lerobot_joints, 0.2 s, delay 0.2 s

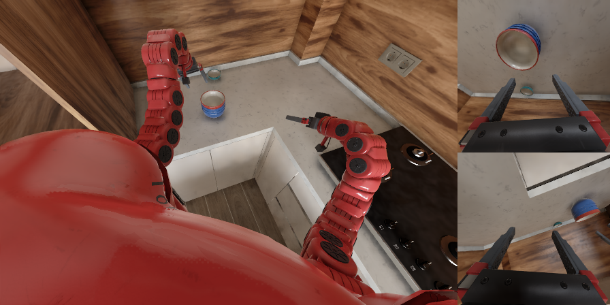R joints -1 13 14 26 64 -31 4, 700 -37 161, 54 60 -59, -48 79 36, 80. L joints 68 24 -29 14 -13 -37 16, 684 449 202, 42 5 -90, -56 80 -21, 80. Torso joints 733. Camera 146 30 683, 46 22 -86, 42 -91 0
{"right_j1.pos": -1.4, "right_j2.pos": 12.9, "right_j3.pos": 13.9, "right_j4.pos": 25.8, "right_j5.pos": 63.7, "right_j6.pos": -30.8, "right_j7.pos": 3.9, "right_grip.pos": 100, "left_j1.pos": 67.7, "left_j2.pos": 24.1, "left_j3.pos": -29.4, "left_j4.pos": 14.5, "left_j5.pos": -13.2, "left_j6.pos": -37.3, "left_j7.pos": 15.8, "left_grip.pos": 100, "t1.pos": 732.6}

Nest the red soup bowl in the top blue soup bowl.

{"right_j1.pos": -1.5, "right_j2.pos": 12.9, "right_j3.pos": 13.9, "right_j4.pos": 25.8, "right_j5.pos": 63.7, "right_j6.pos": -30.8, "right_j7.pos": 3.9, "right_grip.pos": 100, "left_j1.pos": 70.0, "left_j2.pos": 26.0, "left_j3.pos": -29.1, "left_j4.pos": 13.0, "left_j5.pos": -7.0, "left_j6.pos": -36.6, "left_j7.pos": 18.9, "left_grip.pos": 100, "t1.pos": 732.6}
